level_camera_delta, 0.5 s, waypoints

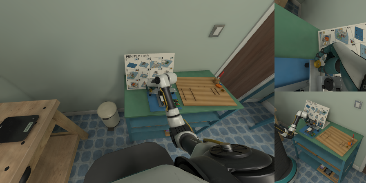R 115 576 504, 10 97 23, -90 -1 43, 1, tips 2 36 125, 28 60 126, 6 45 74, -10 41 66, -22 40 60. Base. Head -15 48. Camera 655, 0 76 65, 100 -1 0

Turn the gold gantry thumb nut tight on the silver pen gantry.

R500500500500500500499t514504498i490494497m500500500r500500500l501500501 B500500500
